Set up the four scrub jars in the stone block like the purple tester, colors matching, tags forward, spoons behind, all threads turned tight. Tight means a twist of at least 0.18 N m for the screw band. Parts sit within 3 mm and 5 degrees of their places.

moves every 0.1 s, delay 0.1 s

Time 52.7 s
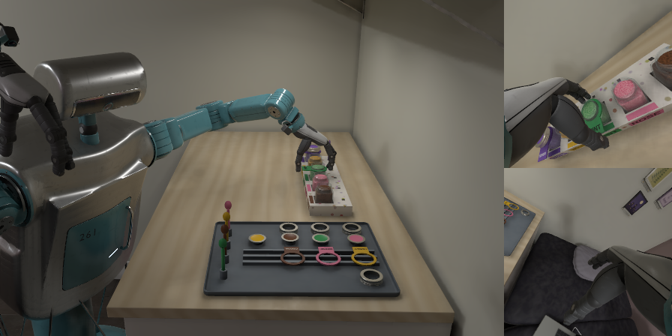C521 R426553398500600500588500453096t515488623i521606624m504606625e365559382 L545626580501600503402502482081t515501624i524405625m507405625e465597620

L500494500t500501500i500499500m500499500
L500486499
L500480496500501500500
L500478492500502500500
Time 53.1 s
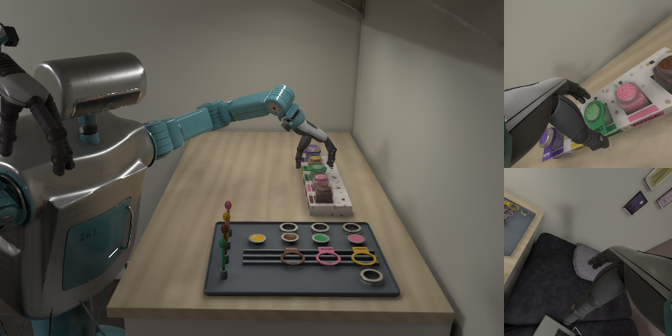C521 R426553398500600500588500453096t515488623i521606624m504606625e365559382 L545621580501600502402502482083t515502624i524404625m507405625e467596620

L499481480500506500500
L498486468500510500500
L497493461500514500500e513490491
L497499460500517500500e512491492
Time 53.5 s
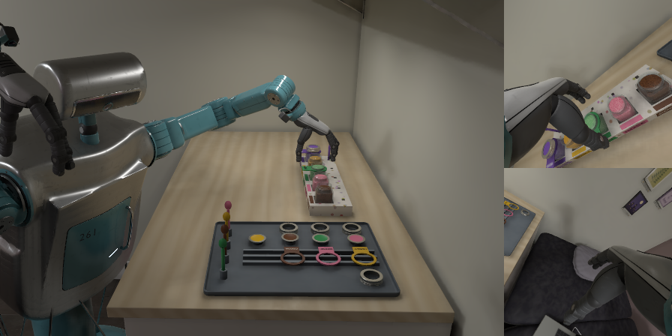C521 R426553398500600500588500453096t515488623i521606624m504606625e365559382 L544615568501600502400502496083t515503624i524404625m507404625e472593616

L497502460499518500500e512492492
Re499501500 L498504459499518500500e511492491
L498505459499519500500
L497504460500519500500
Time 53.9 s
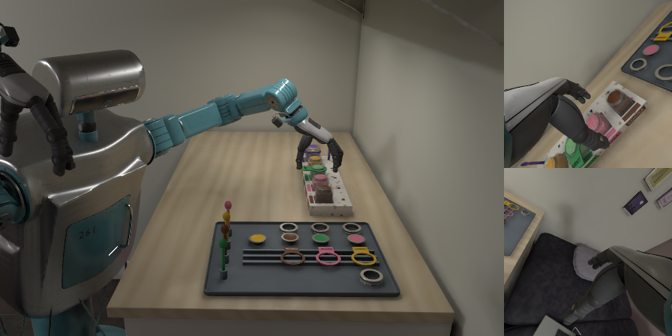C521 R426553398500600500588500453096t515488623i521606624m504606625e364558382 L543616551502600501403502523083t515503624i524404625m507404625e477590612

L497506461500519501500
L498506460499518500500
L498506460499518500500
L497506460499519500500
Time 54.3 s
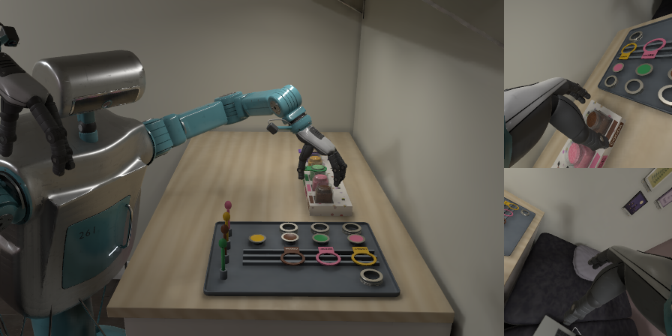C521 R426553398500600500588500453096t515488623i521606624m504606625e364558382 L542619534502600501412501548083t515503624i524404625m507404625e483587606

L497506460499519500500e516492481
L497506460499518500500e515491480
L498505460500518500500
L498506460500519500500
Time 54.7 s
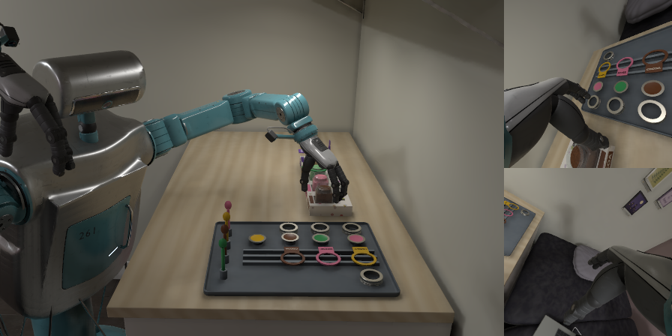C521 R426553398500600500588500453096t515488623i521606624m504606625e364558382 L541621517502600500429501570083t515503624i524404625m507404625e490584598

L498506460499519500500
L498506460499518500500
L497506461499518500500
L497507460500519500500
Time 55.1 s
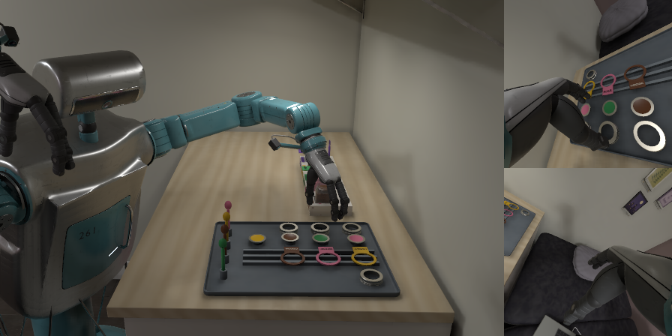C521 R426553398500600500588500453096t515488623i521606624m504606625e364558382 L541624500501600499450501587083t515503624i524404625m507404625e497584586

L498508460500519500500e514500465
L498508460499518500500e512501465
L498509462499514500500
L497511466500510500500
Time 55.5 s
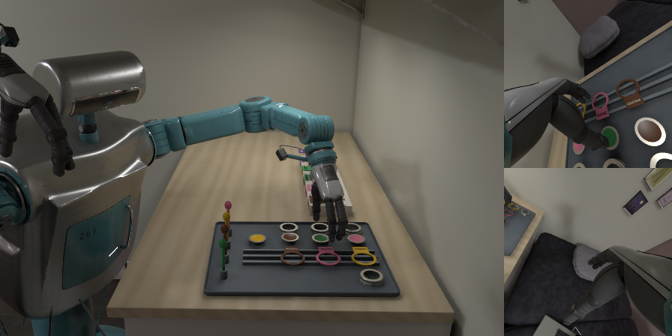C521 R426553398500600500588500453096t515488623i521606624m504606625e364558382 L540627483500600499474501596083t515503624i524404625m507404625e503584571

L498512475500506500500
L499512485
L500509494
L500505499
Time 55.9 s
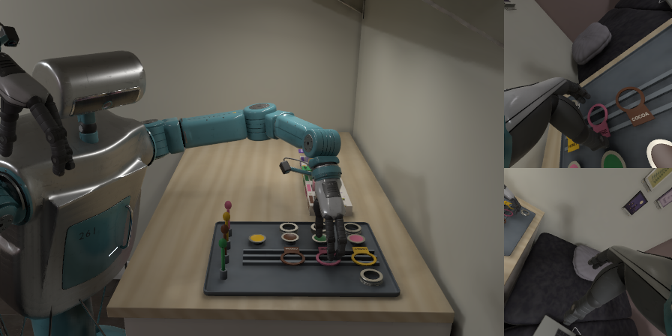C521 R426553398500600500588500453096t515488623i521606624m504606625e364558382 L539632475500600499479501598083t515502624i524404625m507404625e504587564

L500503500
hold
L500500500
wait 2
L501504500
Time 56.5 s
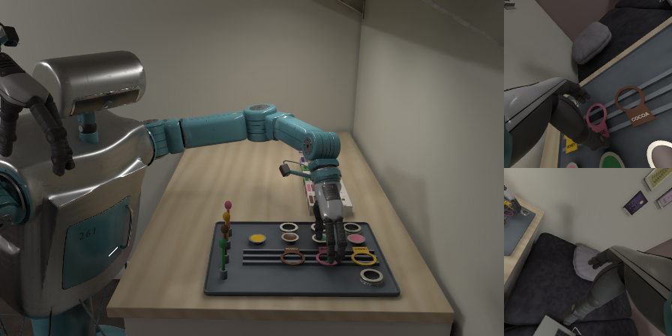C521 R426553398500600500588500453096t515488623i521606624m504606625e364558382 L539632475500600499479501598083t515502624i524404625m507404625e504587564

L501509500500501500500
L501511500
L500510500t500495500i500503500m500503500
L500508500t500493500i500508500m500509500
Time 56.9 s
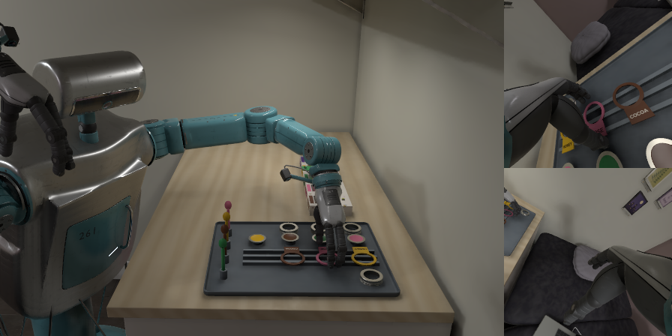C521 R426553398500600500588500453096t515488623i521606624m504606625e364558382 L540636475500600498480502598082t515502624i524405625m507405625e505589564

L500505500t500493500i500511500m500511500
L500502500t500493500i500505500m500505500
Lt500497501i499500500m499500500
Lt500492501i499500500m500501500
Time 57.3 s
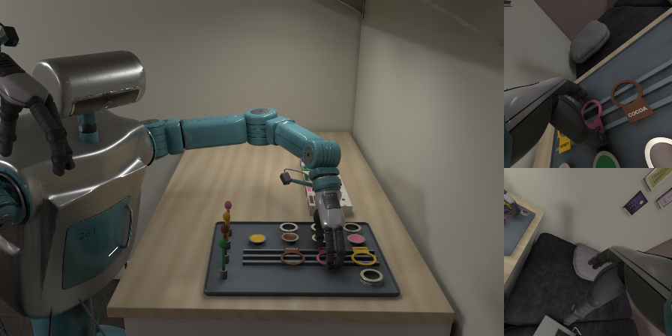C521 R426553398500600500588500453096t515488623i521606624m504606625e364558382 L540638475500600498480502598072t515498624i524411625m506410625e505590564

Li499502500m500503500
Li500503500
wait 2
L500495501
L500489503500499500500
L501485512500496500500e497489512
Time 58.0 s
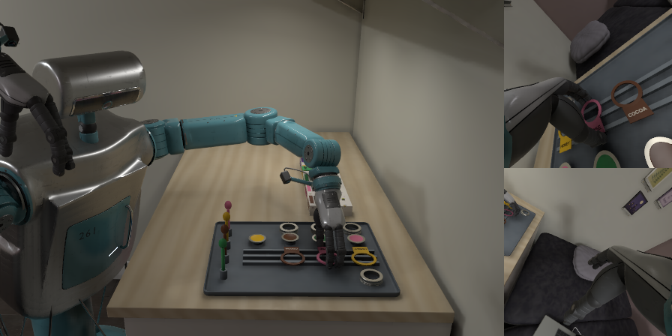C521 R426553398500600500588500453096t515488623i521606624m504606625e364558382 L540636476500600499479501598071t515497624i524411625m506410625e505589565

L502484523500493500500
L503485530500488500500
L503487533500484500500
L502489533500482500500
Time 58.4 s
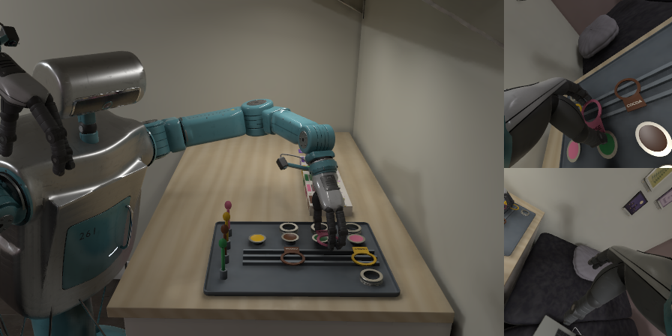C521 R426553398500600500588500453096t515488623i521606624m504606625e364558382 L540629487501600499463502593071t515497624i524411625m506410625e502585576

L502490533500481500500
L502490533500481500500
L503490533500481501500
L503491533500481501500e487496524
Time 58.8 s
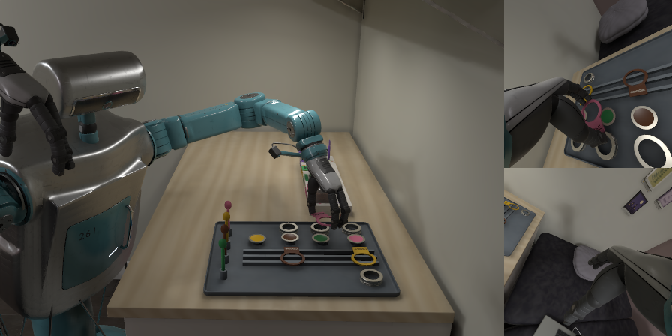C521 R426553398500600500588500453096t515488623i521606624m504606625e364558382 L541625501501600498439502579071t515497624i524412625m506410625e496584587

L503491533501481500500e488495520
L502491533501481500500e488496519
L502492533500480500500e488502519
L502491533500480500500e489502517
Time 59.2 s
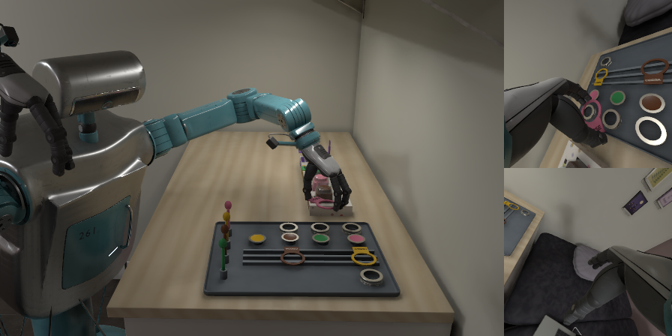C521 R426553398500600500588500453096t515488623i521606624m504606625e364558382 L542622515501600499419502559071t515497624i524412625m506410625e491583596

L502491533500481500500
L503491532501481501500
L503492533501481501500
L503492533500481500500
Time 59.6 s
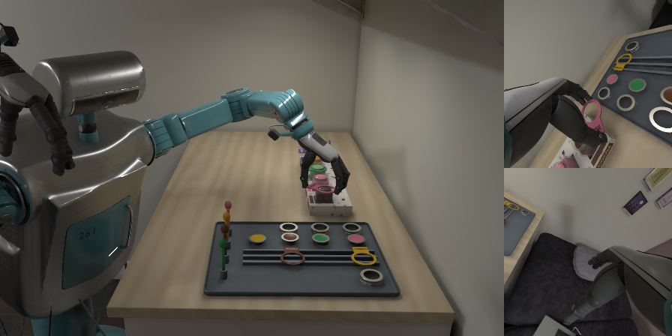C521 R426553398500600500588500453096t515488623i521606624m504606625e364558382 L543618529501600499406501534071t515497624i524412625m506410625e486584602

L502492533500481500500
L502492533501481500500
L503494533501481500500
L503495533500481500500
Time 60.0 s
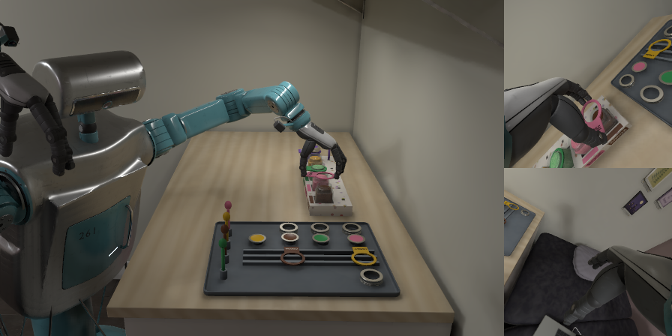C521 R426553398500600500588500453096t515488623i521606624m504606625e364558382 L544615544501600500400501506071t515497624i524412625m506410625e483586607

L503497534500482500500
L502502534501484500500
L502507531501487500500
L502512521500492500500
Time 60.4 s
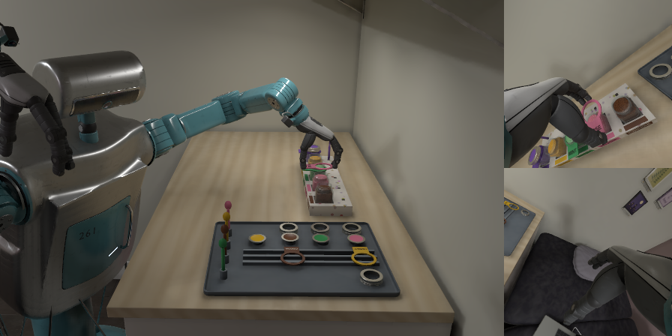C521 R426553398500600500588500453096t515488623i521606624m504606625e364558382 L545615558501600500402501483071t515497624i524412625m506410625e479589611

L501515510500496500500
L500513503
L500507501
L500503500
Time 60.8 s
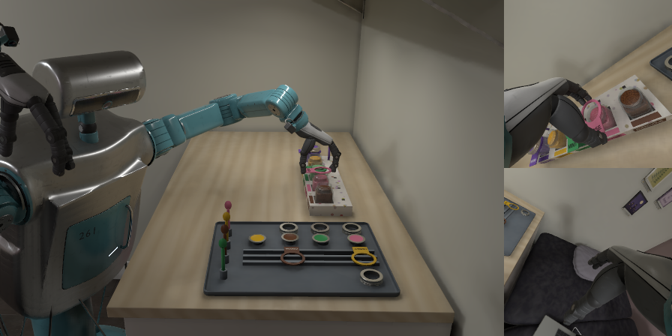C521 R426553398500600500588500453096t515488623i521606624m504606625e364558382 L545620560501600500402501479071t515497624i524412625m506410625e477590612

hold
hold
hold
L499502499502504501500
L498505498504507501500
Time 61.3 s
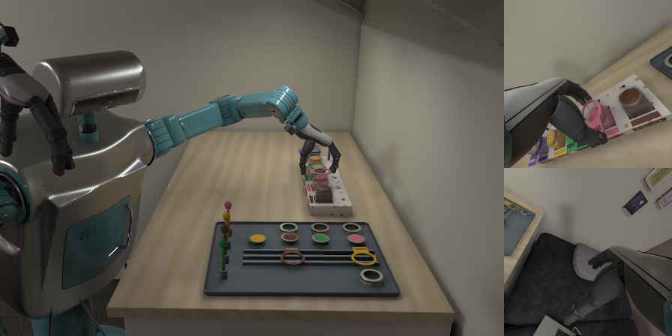C521 R426553398500600500588500453096t515488623i521606624m504606625e364558382 L545620560501600500402501480071t515497624i524412625m506410625e477591612

L499509499503506501500
L499511500
L500510500
L500507500t499495500i500502500m500503500
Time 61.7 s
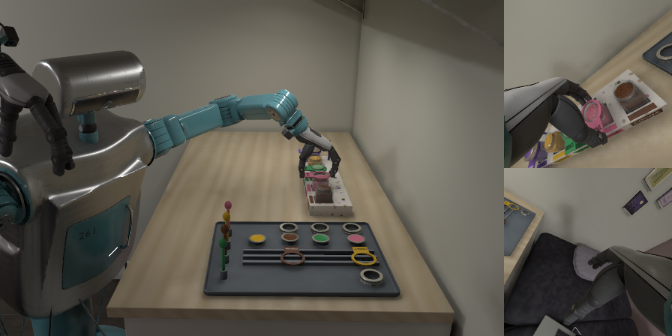C521 R426553398500600500588500453096t515488623i521606624m504606625e364558382 L544624560500600504401501486071t515497624i524412625m506410625e477591613

Lt500498500i500501500m500501500
L500501500t500501500i500499500m500499500
Lt500501500i500498500m500498500
Lt500502500i500498500m500498500
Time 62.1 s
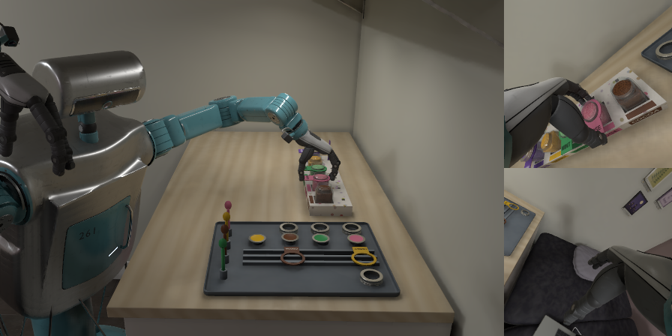C521 R426553398500600500588500453096t515488623i521606624m504606625e364558382 L544625560500600504401501486073t515498624i524411625m506409625e477592613

Lt500502500i500497500m500497500
Lt500503500i500496500m500497500
Li500496500
hold
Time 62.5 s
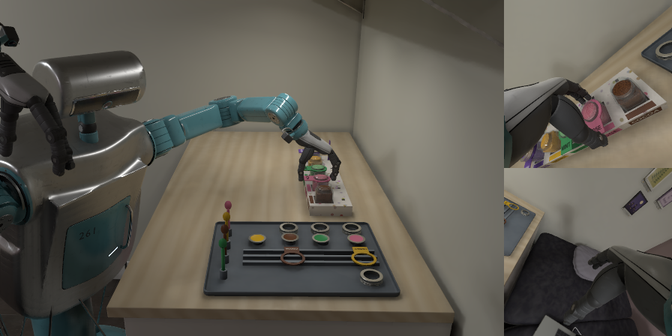C521 R426553398500600500588500453096t515488623i521606624m504606625e364558382 L544625560500600504401501486081t514501624i524406625m507406625e477592613

Lt501500500
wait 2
L500493500t500501500i500499500m500499500
L500486499
L499479496500501500500m500499500
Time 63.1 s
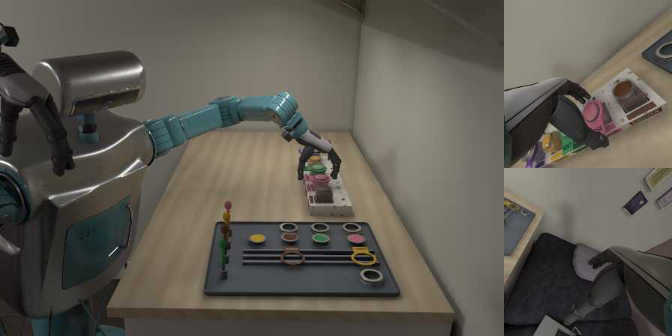C521 R426553398500600500588500453096t515488623i521606624m504606625e364558382 L544623560500600504401501486082t515502624i524405625m507405625e477591613

L497477491500502500500
L494482481500507500500e506489494
Re502501499 L491489471500512500500e507488493
L489495466500516500500
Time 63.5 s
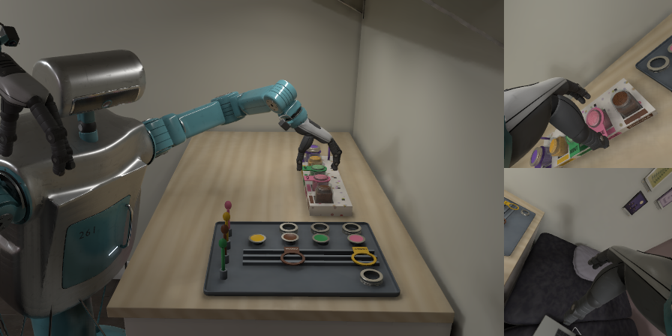C521 R426553398500600500588500453096t515488623i521606624m504606625e364558382 L542615552501600503400501496083t515502624i524404625m507405625e480587610

L490500465499518500500
L490502465499519500500
L489503466499520500500
L490506466499519500500
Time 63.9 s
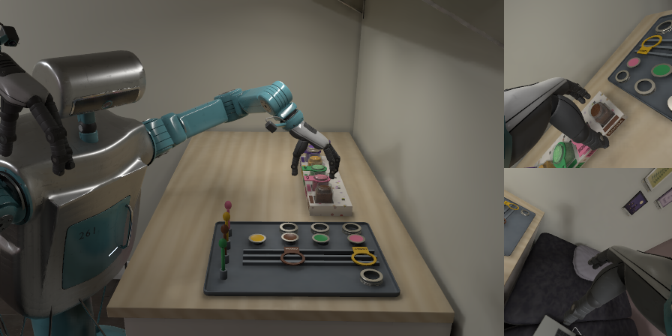C521 R426553398500600500588500453096t515488623i521606624m504606625e365559382 L538615538502600503403501523083t515502624i524404625m507405625e483585607

L490507466499519500500
L489506466499519500500
L489506466499519500500e510494488
L490507466499519501500e510494487
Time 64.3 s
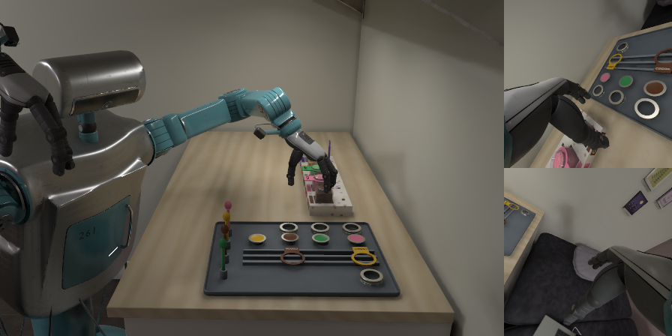C521 R426553398500600500588500453096t515488623i521606624m504606625e365559382 L534618523502600501413501549083t515502624i524404625m507405625e486584602

L490506466499519501500e511494486
L490507466500519500500e511496484
L490506466500519500500e511496484
L490506466499519500500
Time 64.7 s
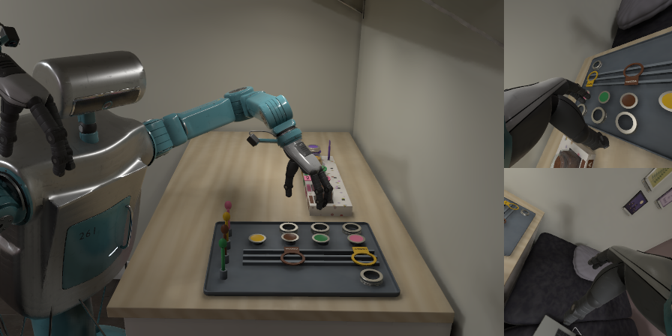C521 R426553398500600500588500453096t515488623i521606624m504606625e365559382 L529621508502600501430501572083t515502624i524404625m507405625e491581595

L490507466499519500500
L490508466499519501500
L490508466499519501500
L490508467499519500500
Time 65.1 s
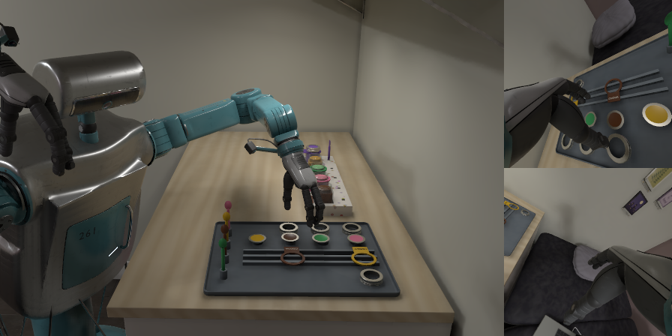C521 R426553398500600500588500453096t515488623i521606624m504606625e365559382 L525624494501600499453501588083t515502624i524404625m507405625e497581586

L490508467499519500500e511501474
L490510467500517500500e510500473
L490512468500513500500e509501473
L493513476500508500500
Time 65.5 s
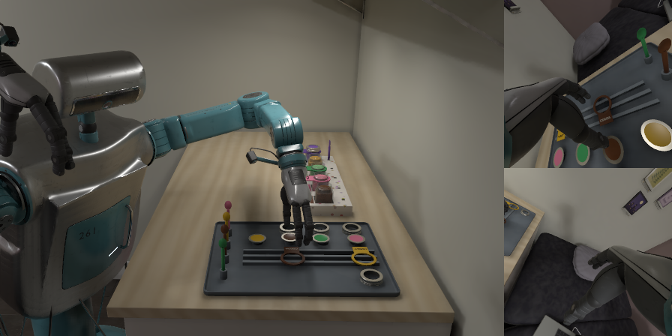C521 R426553398500600500588500453096t515488623i521606624m504606625e365559382 L521628480501600499476501597083t515502624i524404625m507405625e501582574

L496512485500504500500
L498509493
L499506498
hold
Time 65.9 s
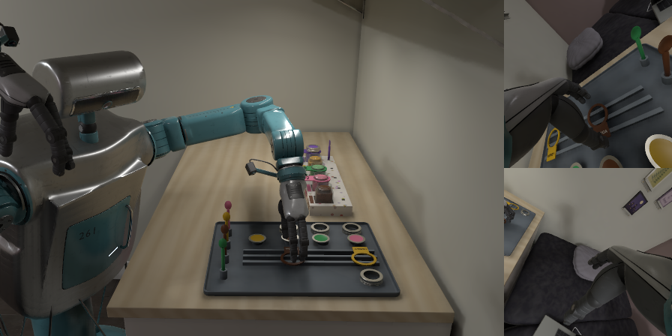C521 R426553398500600500588500453096t515488623i521606624m504606625e365559382 L520632476501600499479501598083t515502624i524404625m507405625e503583571

hold
hold
L501504500
L501509500
L500512500
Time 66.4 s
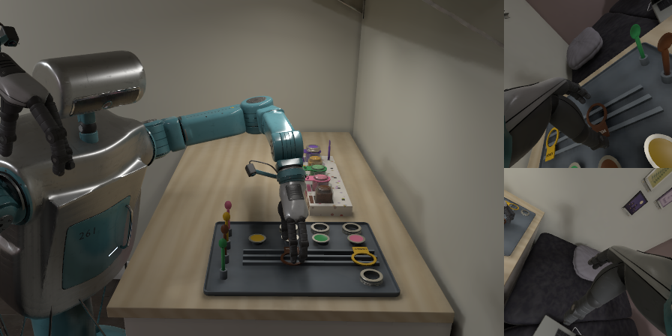C521 R426553398500600500588500453096t515488623i521606624m504606625e365559382 L520634476501600499479501598083t515502624i524404625m507405625e503584571

L500511500t500496500i500503500m500503500
L500508500t500491500i500509500m500508500
L500505500t500498500i500501500m500501500
Lt500494501i499503501m500503500
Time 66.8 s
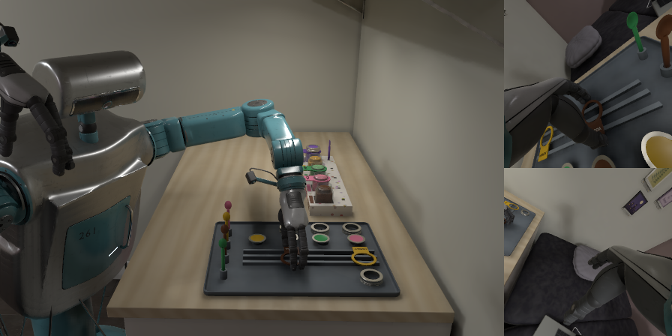C521 R426553398500600500588500453096t515488623i521606624m504606625e365559382 L520638476501600499479501598073t515497624i524410625m507409625e503586571

Lt500495501
Lt500494500i500503500m500503500
Lm500503500
hold
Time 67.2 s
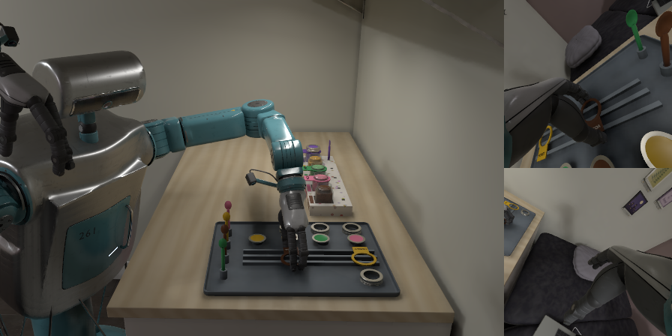C521 R426553398500600500588500453096t515488623i521606624m504606625e365559382 L520638476501600499479501598072t515495625i524409626m507409625e503586571

Li500503500
Lt500495500m500503500
hold
L500499500
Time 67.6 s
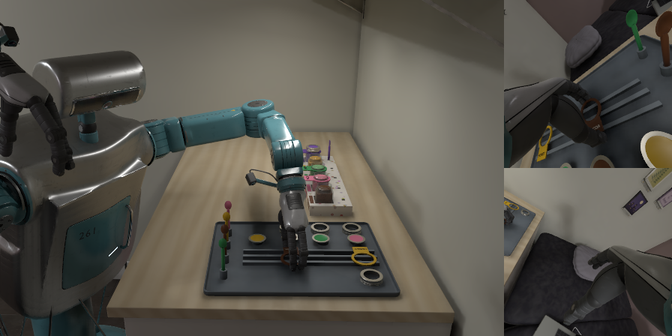C521 R426553398500600500588500453096t515488623i521606624m504606625e365559382 L520638476501600499479501598071t515496624i524410626m507409626e503586571

L500494501
L501489503500499500500
L504486511500495500500
L508485519500491501500
